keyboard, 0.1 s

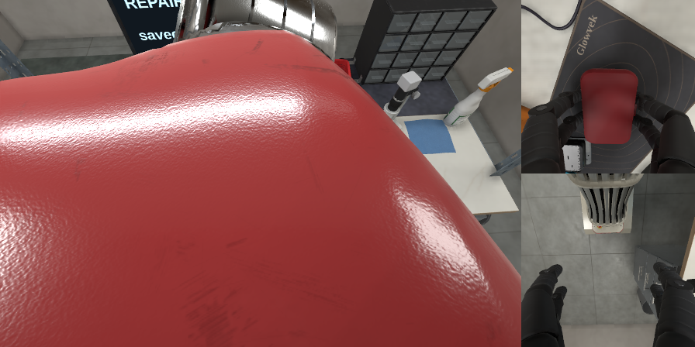R 313 595 -41, 0 100 0, -7 0 100, 126, tips 18 -74 147, 18 74 147, -18 74 147, -18 -74 147. L 163 782 483, 0 100 0, 49 0 -87, 61, tips 18 39 146, 18 -38 146, -18 -38 146, -18 39 146. Camera 799, 0 88 47, 100 0 0

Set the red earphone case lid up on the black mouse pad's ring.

L> x15 thumb 0 7 1 index 0 -8 1 middle 0 -8 1 ring 0 9 2
